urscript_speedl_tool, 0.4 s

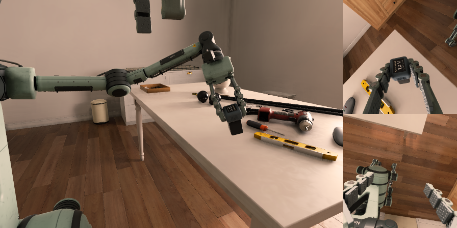R -21 -38 282, 0 100 0, 37 0 -93, 116. L 162 149 504, 18 76 -62, -95 30 10, 42. Camera 286, -1 29 96, 100 2 0

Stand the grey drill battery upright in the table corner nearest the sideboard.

speedl(in_tool([0.000, 0.000, 0.000, 0.00, 0.00, 0.00]), a=5) # right
rq_move(0) # right
speedl(in_tool([0.083, -0.072, 0.133, 0.15, 0.27, -0.65]), a=5) # left
rq_move(183) # left
